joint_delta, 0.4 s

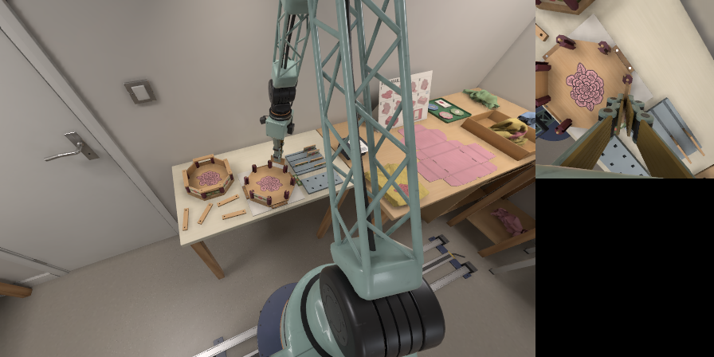R joints 10 41 119 0 21 -55, 685 -116 112, 0 0 -100, 71 -70 0, 5. Torso joints 163. Camera 51 183 807, 59 -23 -78, -36 -93 0

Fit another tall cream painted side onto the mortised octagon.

R501503500504496494495
